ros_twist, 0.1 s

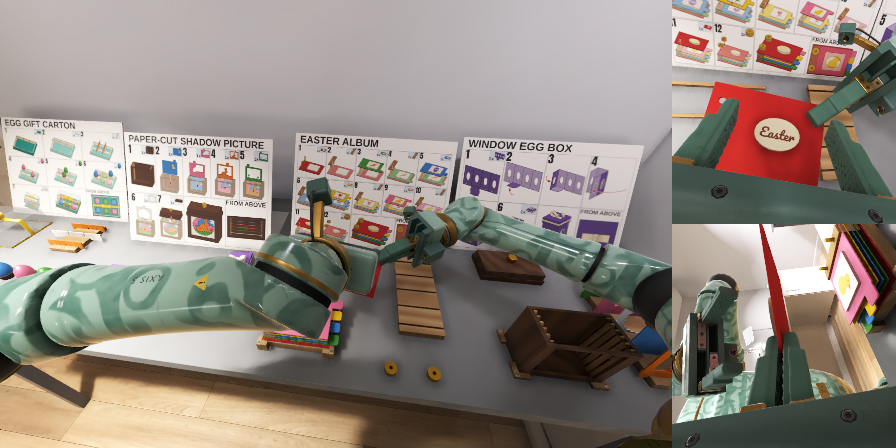R 448 -228 163, -4 99 -13, 14 -12 -98, 2. L 442 -163 216, 61 -55 -57, -66 -75 1, 74. Base. Head -22 39. Camera 177 -33 509, 72 -29 -63, -38 -93 0

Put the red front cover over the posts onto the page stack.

right_twist: {linear: {x: 0.000, y: 0.000, z: 0.000}, angular: {x: 0.00, y: 0.00, z: 0.00}}
right_gripper: {position: 0.000}
left_twist: {linear: {x: 0.005, y: -0.002, z: -0.014}, angular: {x: 0.00, y: 0.00, z: 0.00}}
left_gripper: {position: 0.070}
cmd_vel: {linear: {x: 0.000, y: 0.000}, angular: {z: 0.00}}
head: {pan: 0.00, tilt: 0.00}
